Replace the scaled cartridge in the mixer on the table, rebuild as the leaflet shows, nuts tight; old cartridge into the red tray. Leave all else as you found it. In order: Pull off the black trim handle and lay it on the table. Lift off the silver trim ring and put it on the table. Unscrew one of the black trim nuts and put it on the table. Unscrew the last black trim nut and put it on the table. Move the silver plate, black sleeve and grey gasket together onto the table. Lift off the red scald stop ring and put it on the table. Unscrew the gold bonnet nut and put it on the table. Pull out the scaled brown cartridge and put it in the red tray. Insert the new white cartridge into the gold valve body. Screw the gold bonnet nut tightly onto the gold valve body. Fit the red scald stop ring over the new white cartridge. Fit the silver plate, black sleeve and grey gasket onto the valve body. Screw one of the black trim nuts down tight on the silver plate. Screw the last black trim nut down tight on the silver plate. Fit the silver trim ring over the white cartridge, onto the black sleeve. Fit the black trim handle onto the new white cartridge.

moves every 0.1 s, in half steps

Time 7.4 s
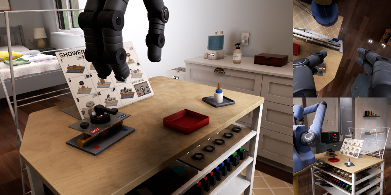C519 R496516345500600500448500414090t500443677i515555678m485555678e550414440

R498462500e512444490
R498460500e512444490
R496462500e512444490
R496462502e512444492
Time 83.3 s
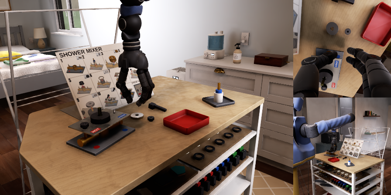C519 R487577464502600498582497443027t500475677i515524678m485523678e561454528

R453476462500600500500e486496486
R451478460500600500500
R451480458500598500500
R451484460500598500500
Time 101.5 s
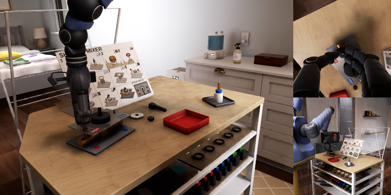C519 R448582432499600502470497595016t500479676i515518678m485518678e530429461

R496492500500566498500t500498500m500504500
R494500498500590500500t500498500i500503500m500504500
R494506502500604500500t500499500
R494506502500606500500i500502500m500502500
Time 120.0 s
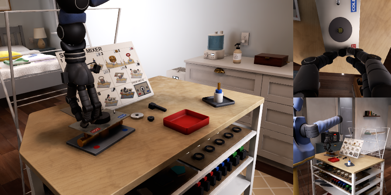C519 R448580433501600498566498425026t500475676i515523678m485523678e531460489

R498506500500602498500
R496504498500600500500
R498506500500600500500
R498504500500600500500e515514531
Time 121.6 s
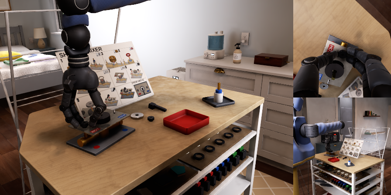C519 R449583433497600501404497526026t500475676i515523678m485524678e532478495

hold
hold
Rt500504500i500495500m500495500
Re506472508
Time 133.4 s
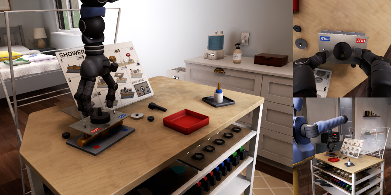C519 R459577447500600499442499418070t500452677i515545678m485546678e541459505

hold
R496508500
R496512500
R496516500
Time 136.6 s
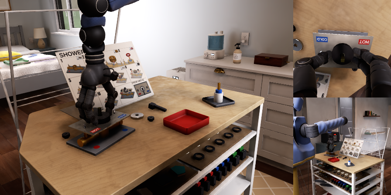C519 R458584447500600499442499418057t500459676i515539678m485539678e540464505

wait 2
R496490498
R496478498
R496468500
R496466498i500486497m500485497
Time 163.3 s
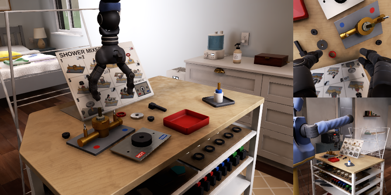C519 R465573473497600499409497458108t500430677i515560678m485561678e555457522

R469468395500550496500t500509499i500488500m500489500e464448443
R473476403500546496500t500509500i500488500m500488500e470446443
R475484417500540498500t500509500i500488500m500488500e476456451
R482502437500534498500t500509500i500495500m500489500e485482471
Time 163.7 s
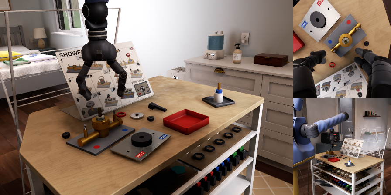C519 R460567453499600500400499491084t500441677i515546678m485548678e545449508

R485520457498530498500t500510500i500495500m500495500e490504488
R489542476498522500500t500510500i500497500m500496500e496512500
R492558490500512500500t500512500
R496558498t500502500i500497500m500496500
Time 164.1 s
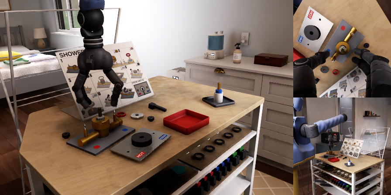C519 R459574447500600500400500508066t500453677i515542678m485541678e541455504

R496550498t500501500i500499500m500499500
R496532498t500501500i500499500m500499500
R496516500t500508499i500496499m500496499
Rt500504500i500500499m500501500
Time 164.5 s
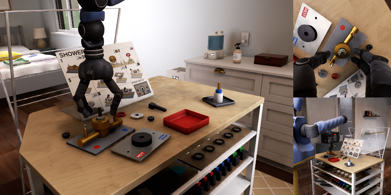C519 R458580447500600500400500508061t500456677i515540678m485539678e540460504

Ri500501500
hold
R496514498
R496528498
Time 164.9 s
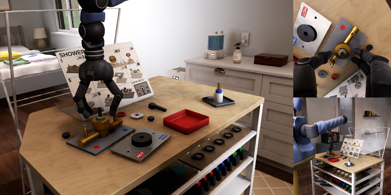C519 R459581447500600500400500508060t500458677i515541678m485540678e540460504

R498538498
R496536498
R496524500
hold
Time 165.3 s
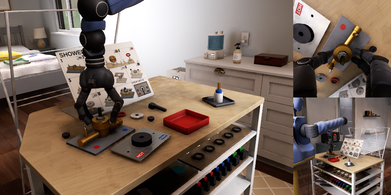C519 R459587447500600500400500508060t500458677i515541678m485540678e539464504

hold
R496504498
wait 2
Rt500505500i500495500m500495500
hold
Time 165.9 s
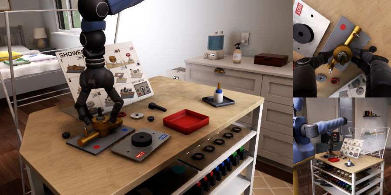C519 R459587447500600500400500508057t500460677i515539678m485539678e539465504

Rt500505500i500495500m500495500
Rt500505500i500495500m500499500
Rt500505499i500496499m500496499
Rt500512497i500491498m500490498
Rt500519494i500485496m500484496
Rt500520494i500485496m500484496
Rt500520494i500484496m500483496
hold
hold
Rm500484496
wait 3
R496502498500458500500e510462504
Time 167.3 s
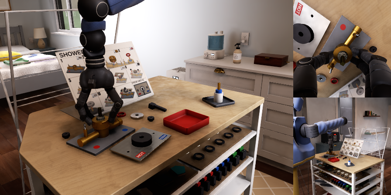C519 R459587447500600500400500508049t500464676i515536678m485535678e539465504

R496502500500416500500e506446494
R496502500500398498500
R496502500500396498500e506438488
R496504500500396500500
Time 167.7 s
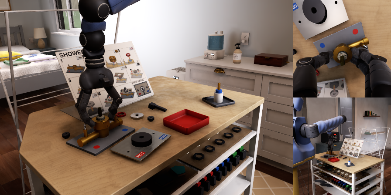C519 R459587447500600500418500443049t500464676i515535678m485535678e538457500

R496504500500396500500e509432484
R496502500500394500500
R496504498500394500500e507434478
R496504498500394500500
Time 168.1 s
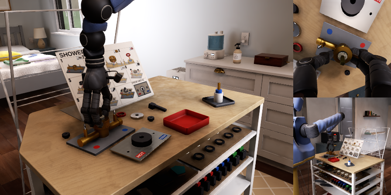C519 R459587447500600500472500404049t500464676i515535678m485535678e537448495

R496502498500396500500e507434472
R496502498500394498500
R496504498500394500500e507432466
R496504498500394500500
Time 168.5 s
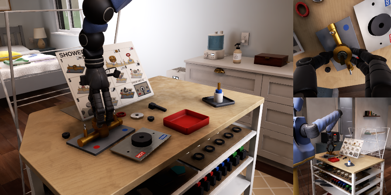C519 R458587447500600500555500417049t500463676i515535678m485535678e536439487

R496502498500394500500
R496502498500394500500e509436458
R496504496500394500500
R496504496500394500500e508436448
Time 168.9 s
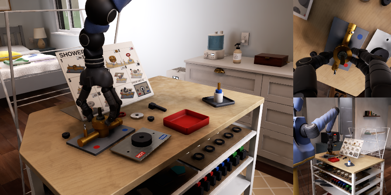C519 R458587447500600500598500480049t500463676i515535678m485535678e535431477

R496504496500394500500
R496502496500398500500e511448464
R496504496500402500500e512464486
R496504498500404498500e514470498
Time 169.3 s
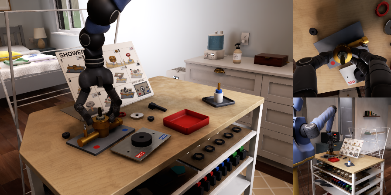C519 R458587447500600500585500552049t500464676i515535678m485535678e534426470

R498504498500404498500e514470500
R498504496500404500500e516468501
R498504496500404500500e516470501
R498504496500406500500e514472500
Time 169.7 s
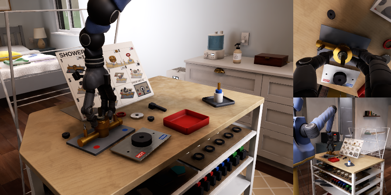C519 R458587446500600500531500595049t500464676i515535678m485535678e534426470

R498504496500404500500e514470500
R498504496500412498500e514470500
R498504498500448498500
R496504498500482500500
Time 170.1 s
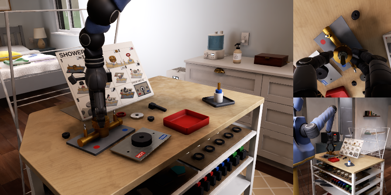C519 R458587446500600500473500596049t500464676i515536678m485535678e534426469

hold
hold
R498504498500504500500t500514497i500489498m500489498e516478513
R498504498500506500500t500504499i500497499m500497499e517484525
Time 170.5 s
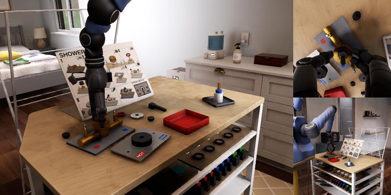C519 R459587446500600500472500596049t500464676i515536678m485535678e534426470

R498500498500514500500t500499500i500501500m500501500e519490537
R498496500500522498500t500497500i500502500m500502500e521492543
R498494500500530498500t500496500i500503500m500502500
R496494500500540500500m500502500
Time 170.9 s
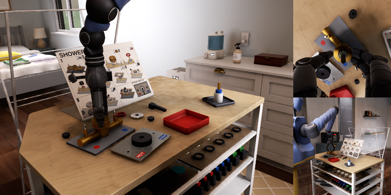C519 R459585446500600500486500599054t500462676i515539678m485538678e535429477

R494498500500568500500
R494502500500594500500t500499500
R494506502500604500500t500499500m500501500
R496506500500606500500
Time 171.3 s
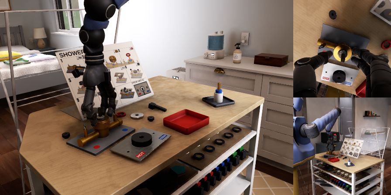C519 R459584446500600500545500589057t500460676i515540678m485539678e536436486

R496504500500606500500e517516545
R496504500500606500500
R494504500500606500500t500499500
R496506500500606498500t500499501e515518537
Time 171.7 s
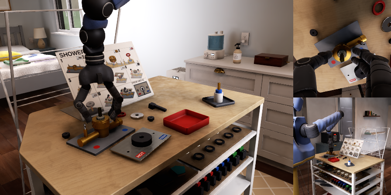C519 R458584446500600500595500531058t500459676i515540678m485540678e537445494

R496504502500606498500
R496504500500606500500
R496504500500606500500e515522535
R496504500500606500500
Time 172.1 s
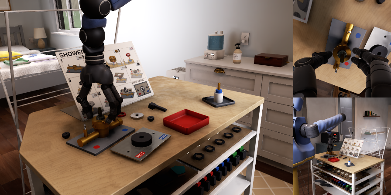C519 R458584447500600500589500455059t500458677i515540678m485540678e539454500

R496506498500604498500
R496504500500604498500e513518526
R498504500500602500500
R498504500500602500500
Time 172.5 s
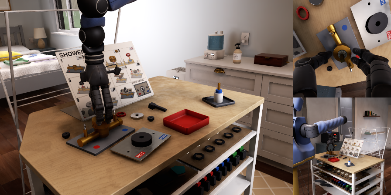C519 R458584447500600500533500406059t500458677i515540678m485540678e539462504

R498506498500600498500e513520524
R496504500500600498500
R496504500500600500500e511516520
R496506500500602500500
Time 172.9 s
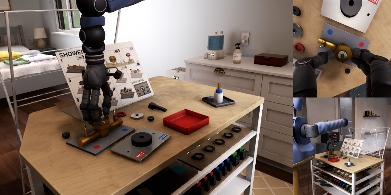C519 R459584447500600500461500408059t500458677i515540678m485540678e540470507

R496506498500602500500e511514518
R496504498500602498500
R496504498500600498500
R498504498500600500500e511512516
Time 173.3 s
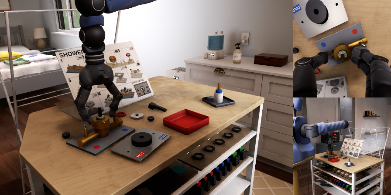C519 R459584447500600500409500460059t500458677i515540678m485540678e540477508

R498508498500590500500e510494512
R496514498500566500500e508470508
R494516498500540500500e506458504
Re508470508
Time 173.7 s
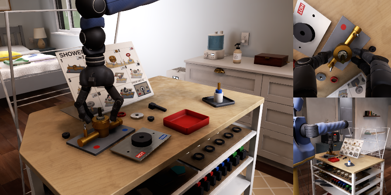C519 R459585447500600500400500506059t500458677i515540678m485540678e540475508

R498508500
R496504500500500500500
hold
hold
